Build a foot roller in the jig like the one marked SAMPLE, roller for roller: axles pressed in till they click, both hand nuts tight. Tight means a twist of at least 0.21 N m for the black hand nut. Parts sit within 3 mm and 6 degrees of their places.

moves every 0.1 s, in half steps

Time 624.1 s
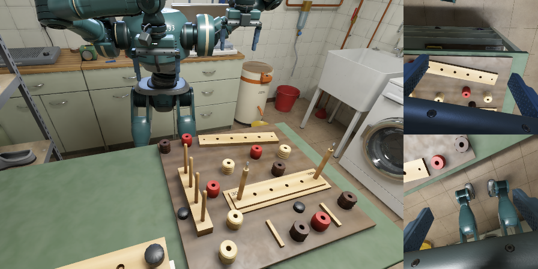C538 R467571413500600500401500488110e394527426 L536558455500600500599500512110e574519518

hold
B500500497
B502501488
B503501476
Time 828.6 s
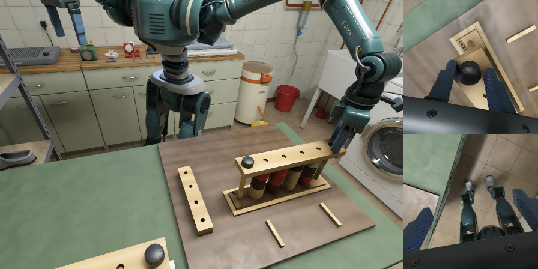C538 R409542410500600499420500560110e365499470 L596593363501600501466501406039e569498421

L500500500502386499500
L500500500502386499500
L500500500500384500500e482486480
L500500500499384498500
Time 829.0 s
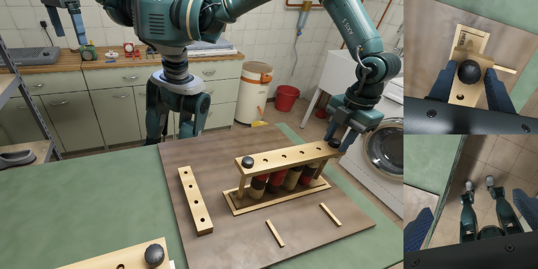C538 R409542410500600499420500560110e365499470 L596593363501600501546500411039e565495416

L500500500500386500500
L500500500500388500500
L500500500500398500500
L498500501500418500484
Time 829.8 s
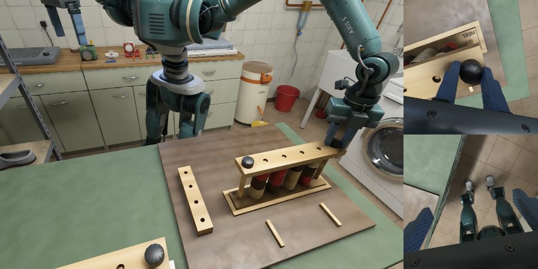C538 R409542410500600500420500560110e365499470 L596593363501600501595499467029e560493411

L500502500500612500500
L502502499500616500500
L502502499500616500500
L502502499500616500500
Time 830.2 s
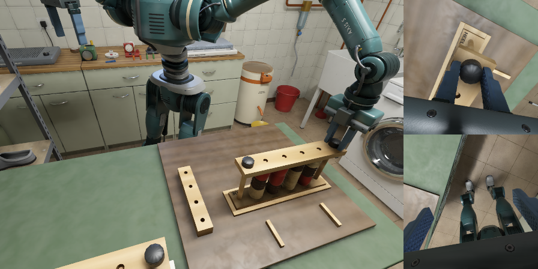C538 R409542410500600500420500560110e365499470 L596593363501600501541500409029e565495416

L502502499500614500500
L502502499500614500500
L502502499500614500500
L502502499500614500500
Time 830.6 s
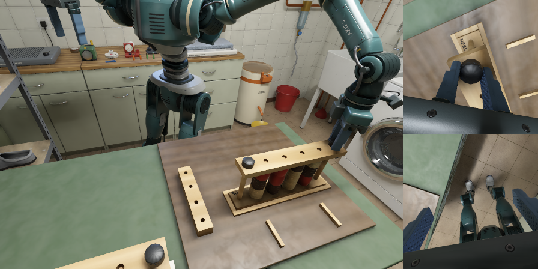C538 R409542410500600499420500560110e365499470 L596593363501600501461502408029e569498421

L502502499498614501500e520522523
L502502499498616501500
L502500499500616500500
L502500499500614500500
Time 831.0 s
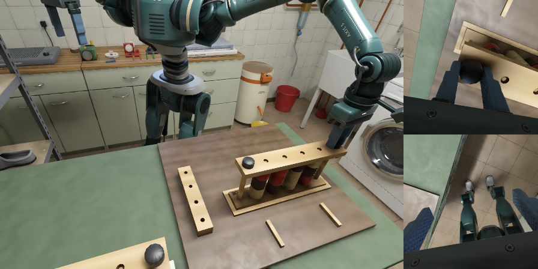C538 R409542410500600499420500560110e365499470 L596593363501600501406501466029e573502425

L500500500500614500500
L500500500500614500500
L499500498500616500500
L499500498500616500500
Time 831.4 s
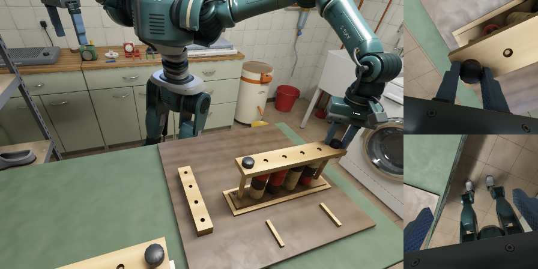C538 R410542410500600499420500560110e365499470 L596593363501600501411500546029e575506427

L499500498500616500500
L497500499500616500500e511520512
L497500499500614500500
L497500499500616500500
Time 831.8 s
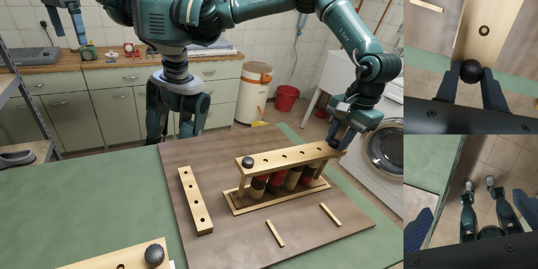C538 R410542410500600500420500560110e365499470 L597593363502600501473500596029e577509430

L497500499501616502500
L497500499501614502500
L497500499501614502500
L498500501501612502500
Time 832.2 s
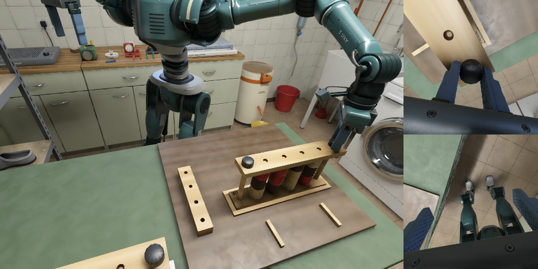C538 R409542410500600500420500560110e365499470 L596593363501600500552499585029e578512431

L498500501503604501500e506518506
L498500501502586499500
L498500501500552500500
L500500500500520500500
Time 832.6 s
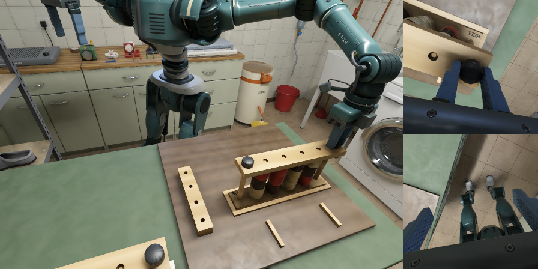C538 R409542410500600499420500560110e365499470 L596593363501600501591499541029e579515432

hold
hold
L500500500500486500510
L500500500500466500500
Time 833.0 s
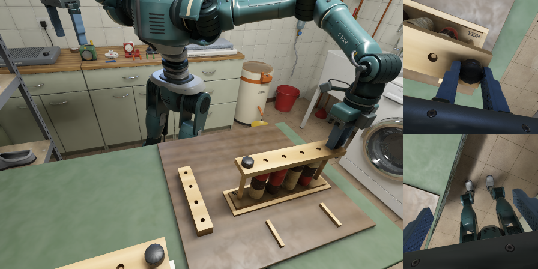C538 R409542410500600500420500560110e365499470 L596593363501600501590499543033e579515432

L500498500500432500500
L501498502500404500500
L501500502500388500500
L500500500500388500500e495490496
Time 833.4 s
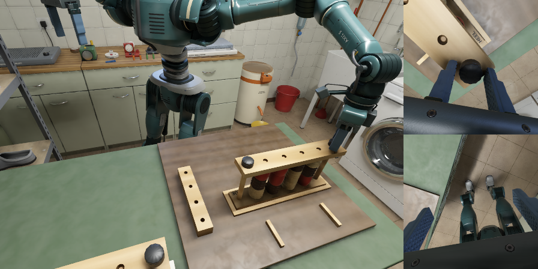C538 R409542410500600500420500560110e365499470 L596593363501600501550499587039e578512431

L499500498500388500500
L500500500500390500500
L500500500500390500500
L500500500500388500500e494488494
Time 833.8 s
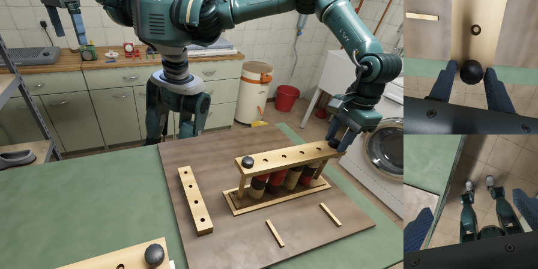C538 R409542410500600499420500560110e365499470 L596593363501600501472499596039e577509429

L500500500500390500500
L500500500500390500500
L500500500502388499500
L500500500499388498500
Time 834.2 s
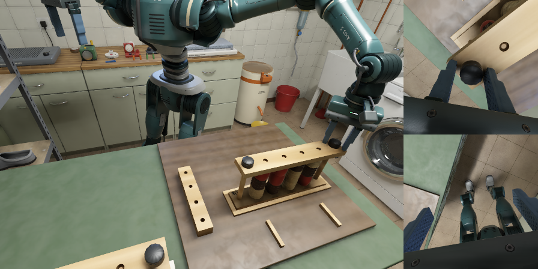C538 R409542410500600499420500560110e365499470 L596593363501600501412500547039e575506427

L500500500499390498500e493486492
L500500500500390500500
L499500498500390500500
L500500500500390500500
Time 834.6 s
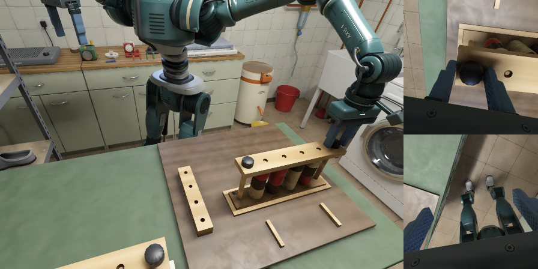C538 R409542410500600499420500560110e365499470 L596593363501600501404501471039e573503425

L500500500500388500500
L500500500500392500500
L500500500500400500500
L500500500500420500485e491490492
